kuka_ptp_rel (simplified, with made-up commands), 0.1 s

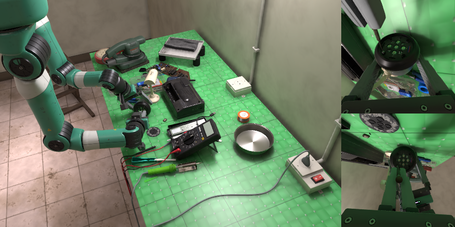R joints 17 -8 98 -114 85 88, 302 -60 76, 35 85 -40, -93 35 -8, 5. L joints -45 4 102 153 92 -61, 323 33 35, 48 16 -86, -87 24 -44, 69. Torso joints 255. Base. Camera 138 -986 923, 22 70 -68, 94 -34 -5

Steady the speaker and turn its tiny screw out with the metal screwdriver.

R: PTP_REL {A1 0.37, A2 2.08, A3 -3.82, A4 1.12, A5 1.86, A6 10.18}
R: GRIP(0.0)
L: GRIP(59.6)
